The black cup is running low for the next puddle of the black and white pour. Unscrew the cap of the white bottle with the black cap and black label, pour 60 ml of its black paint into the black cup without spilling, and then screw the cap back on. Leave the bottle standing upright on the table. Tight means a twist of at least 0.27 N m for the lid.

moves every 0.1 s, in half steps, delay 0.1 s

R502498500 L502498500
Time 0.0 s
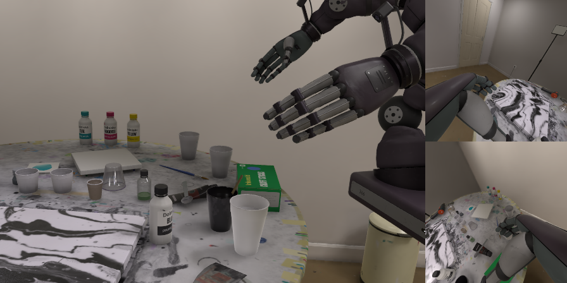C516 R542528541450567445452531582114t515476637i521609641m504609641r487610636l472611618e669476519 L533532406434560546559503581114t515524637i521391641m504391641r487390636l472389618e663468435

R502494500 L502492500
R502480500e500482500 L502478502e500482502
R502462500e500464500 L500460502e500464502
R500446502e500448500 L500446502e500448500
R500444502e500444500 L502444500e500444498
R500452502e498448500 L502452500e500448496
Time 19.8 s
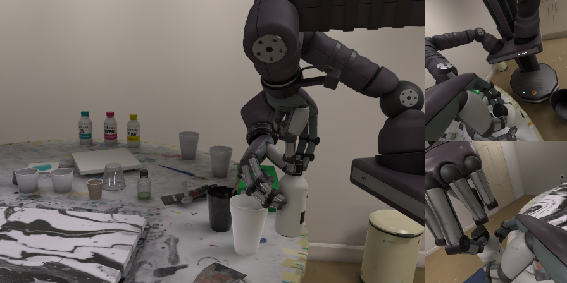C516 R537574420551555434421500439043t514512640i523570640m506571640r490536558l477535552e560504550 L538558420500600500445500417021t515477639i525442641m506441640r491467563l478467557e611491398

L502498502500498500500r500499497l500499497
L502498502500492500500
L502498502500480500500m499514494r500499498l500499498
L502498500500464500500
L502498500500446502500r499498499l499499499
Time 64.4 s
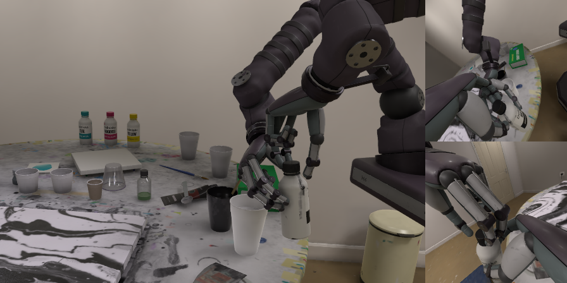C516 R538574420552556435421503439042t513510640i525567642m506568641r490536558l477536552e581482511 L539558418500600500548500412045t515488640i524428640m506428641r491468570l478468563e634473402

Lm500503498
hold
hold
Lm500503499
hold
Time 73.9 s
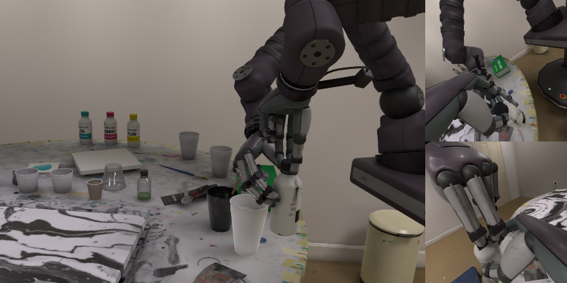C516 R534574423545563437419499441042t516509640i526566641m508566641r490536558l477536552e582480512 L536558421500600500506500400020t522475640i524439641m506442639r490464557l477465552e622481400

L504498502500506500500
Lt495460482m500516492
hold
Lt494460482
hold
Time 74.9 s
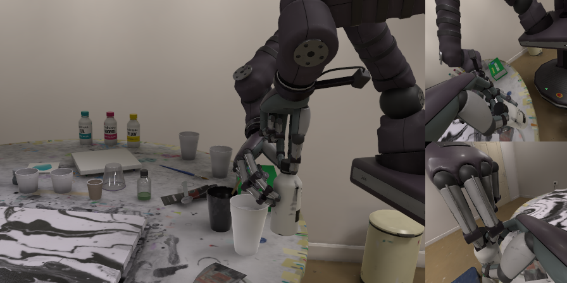C516 R534574423545563436419499441042t517509640i526566641m507566641r490536558l477536552e582480512 L536558421500600500499500400019t522475639i524439641m506442640r490464557l477465552e620483400

L504498502500534500500t491460483
Rm499482494 L504498502500530500500
L504498502500524500500t489460483
L504500502500516500500
hold
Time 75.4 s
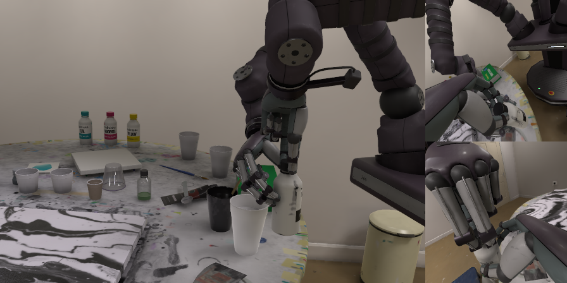C516 R534574423545563436419499442042t519508641i526566641m507565641r490536558l477536552e583480512 L536558421500600500482500402019t522474639i524440640m506441640r490464557l477465552e616485400

Rt501552484i494472488m499483494 Lt488460483
hold
hold
hold
hold
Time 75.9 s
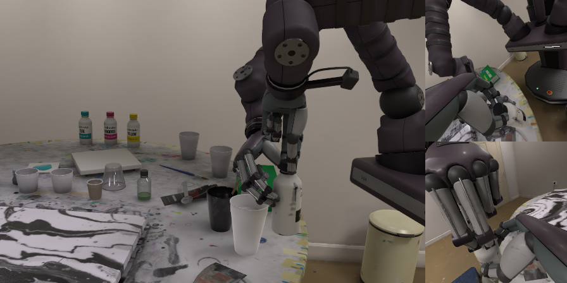C516 R534574423545563436419499442042t519508641i525566641m507565641r490536558l477536552e583480512 L536558421500600500479500402019t521474639i524440640m506441640r490464557l477465552e616486400

L502498502
Rt500552484i495472489 Lt493475492i498512496m500511496
Lt498496499i500502499m500502499
Lt500502500i500498500m500499500
Lt499503500i500496500m500496500
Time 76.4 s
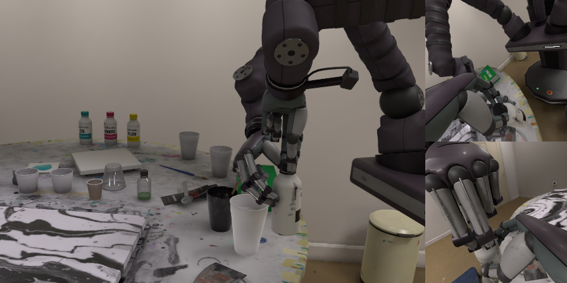C516 R534574423545563436419499441042t516508640i524566641m507566641r490536558l477536552e583480512 L536558421500600500479500402021t523476640i524440641m506440640r490464557l477465552e616486400

R502498502 Lt497509500i500492500m500492500r500501502l500501502
R502498502500498500500 Lt494516500i500485500m500485500r500502506l501502505
Rm499480492 Lt495512500i500489500m501485500r501504508l501502505
Lt496505500i500496500m501492500r501503508l501501506
Lt498499500m500501500r501501506l500501505
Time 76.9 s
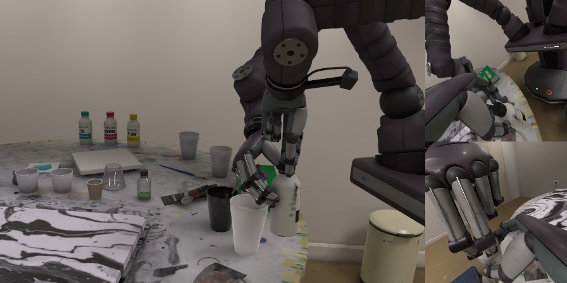C516 R534574423546563437420499441042t512509640i524567641m507567642r490536558l477536552e582480512 L536558421500600500478500403049t517490640i524426641m506425640r491466563l477467556e615486400

Lm500505500r500500504l500501504
Lt499499500i500501500l500501503
hold
Rt508551484 Lr500500501
hold
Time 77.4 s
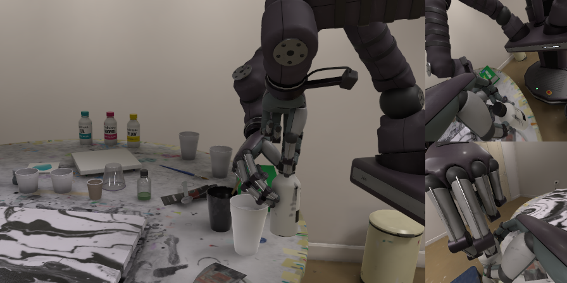C516 R534574423546563437420499440042t512509640i524567641m507567642r490536558l477536552e582480512 L536558421500600500478500403047t515489640i524427641m506427640r491468569l478468562e615486400

hold
L502484502500496500500
L504466500500490500500t500502500i500498500m500498500
L506442495500478500500
L509426487500468500500t500504500i500496500m500496500
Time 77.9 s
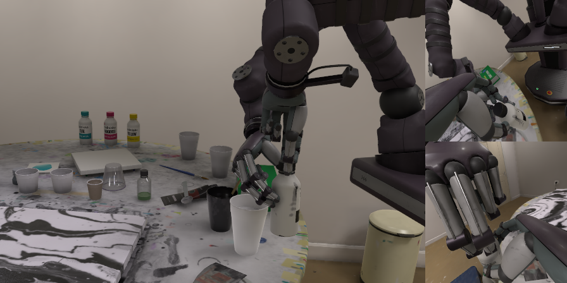C516 R534574423546563437420499440042t513509640i524567641m507567642r490536558l477536552e582480512 L536557421500600500479500402047t515489640i524427641m507427640r491467570l478468563e616485400

R493498509500504500500 L512426477500458500500t500511500i500490500m500489500
R480498518500508500500t508551483 L517436469500454500500m500490500
R453498538500520500500 L519454463500452500500
R427498560500530500500 L521466460500452500500
R407498576500538500500e491500529 L524478456500452500500
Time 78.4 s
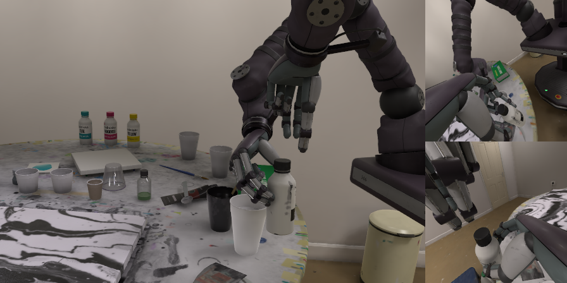C516 R531574425544563435417499444042t514509640i525567641m507567642r490536558l477536552e582480513 L538544417500600500506500400069t515500640i524416641m507416640r491467570l478468563e625478401

R399498584500542500500e490502529 L524482454500452500500
R396498586500544500500e490502527 L524486452500452500500
R395496583500546500500e488504527 L524488450500452500500
R394498585500546500500e486506525 L524488452500452500500
R395498583500544502500e484508521 L524488452498452500500
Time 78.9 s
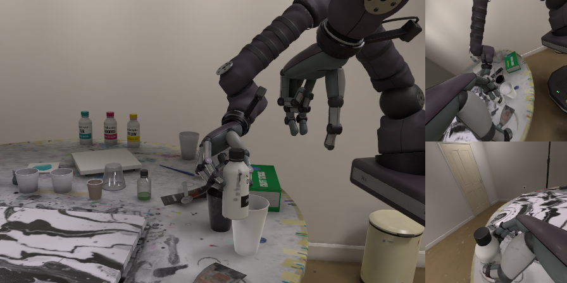C516 R508574441522563425404500472042t514510640i525567641m507567642r490536558l477536552e580480520 L543540406500600501542500409070t515501640i524416641m507415640r491467570l478468563e639472401

R395498583500544502500 L526488452498452500500
R395498581500544502500 L526488452500452500500
R399512580500540500500 L526488452500452500500
R403528576500536500500 L524488452500454500500
R416560565500526500500 L522490458500458500500
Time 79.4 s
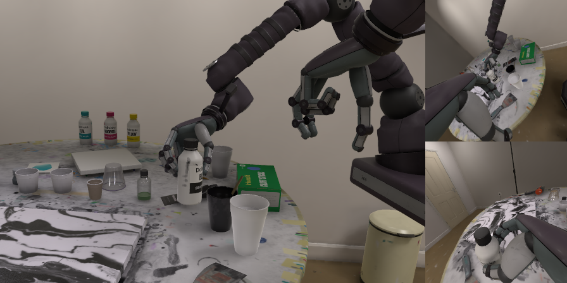C516 R485575457499563422400499501042t514510640i525567641m507567642r490536558l477536552e575484523 L547538396500600500569500428070t515501640i524416641m507415640r491467570l478468563e649468404

R434588551 L519492463500464500500
R457606533t508551484m499479491 L514494473500472502500
R478606518 L512494481498482500500
R493588509e461560487 L509496489498490500500
R499562506
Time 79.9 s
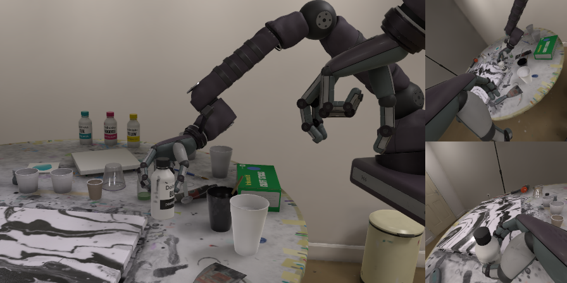C516 R474593465492563423400499509042t516509640i525567641m507566642r490536558l477536552e564497522 L550537390500600500583500444070t515501640i524416641m507415640r491467570l478468563e654466406

R502536504 L504498500500498500500
Rt504551484
R502504500
hold
hold
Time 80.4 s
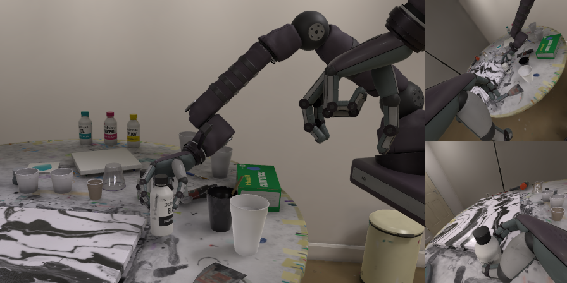C516 R474599466492563423400499510042t516509640i524567641m507566642r490536558l477536552e563500521 L551537389500600500584500445070t515501640i524416641m507415640r491467570l478468563e654466406

hold
hold
hold
hold
hold
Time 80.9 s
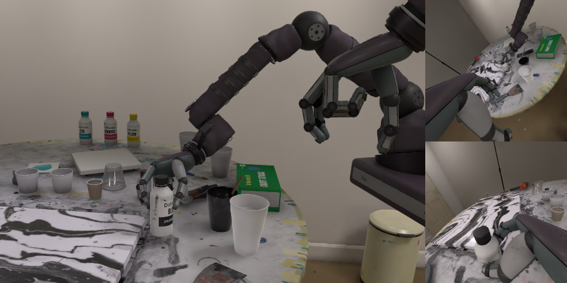C516 R474599465492563423400499510042t516509640i524567641m507566642r490536558l477536552e563500521 L551537389500600500584500445070t515501640i524416641m507415640r491467570l478468563e654466406

hold
R500502500506500502500
R500506500512500503500
R500514500512500503500
R502518500t504551484i495472489
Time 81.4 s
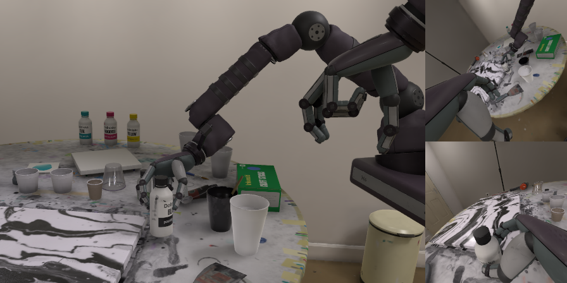C516 R474600465491565424400498510042t516509640i524567641m507566642r490536558l477536552e563500520 L551537389500600500584500445070t515501640i524416641m507415640r491467570l478468563e654466406

R502520502504500500500
R502516500
R502512502
R502508502
hold
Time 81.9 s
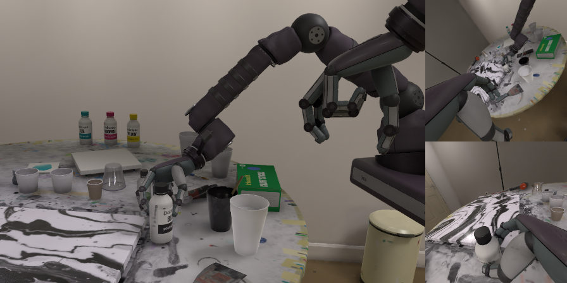C516 R473604465491567427400497509042t516510640i523568641m507567642r490536558l477536552e562502519 L551537389500600500584500445070t515501640i524416641m507415640r491467570l478468563e654466406

hold
Rt503550484i497472489
hold
hold
hold
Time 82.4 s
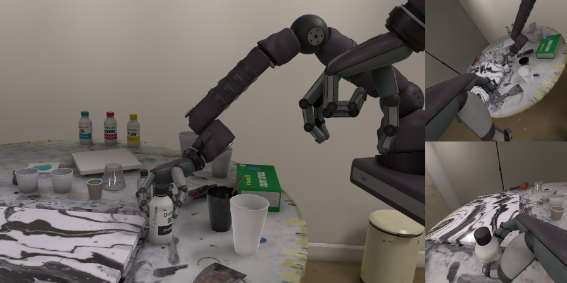C516 R473605465491567427400497509042t514510640i524567641m507567642r490536558l477536552e562502519 L551537389500600500584500445070t515501640i524416641m507415640r491467570l478468563e654466406

hold
hold
R502502500
R502504500
R502506500
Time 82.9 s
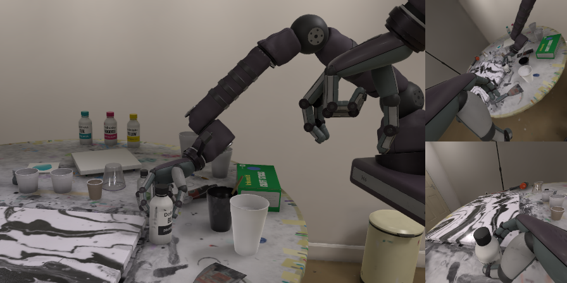C516 R473605465491567427400497509042t514510640i524567641m507567642r490536558l477536552e562502519 L551537389500600500584500445070t515501640i524416641m507415640r491467570l478468563e654466406

R502498502
hold
hold
hold
hold
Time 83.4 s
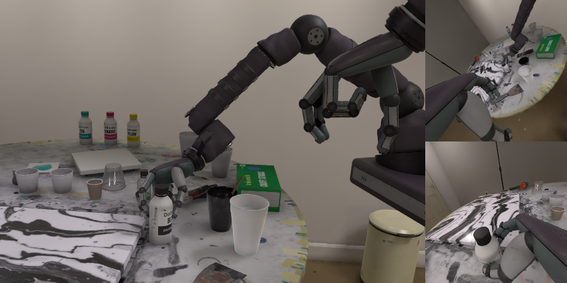C516 R473605465491567427400497509042t514510640i524567641m507567642r490536558l477536552e562503519 L551537389500600500584500445070t515501640i524416641m507415640r491467570l478468563e654466406

hold
hold
hold
R502498500t504544488i496476491m498481492
Rt501519497i499490497m499492497
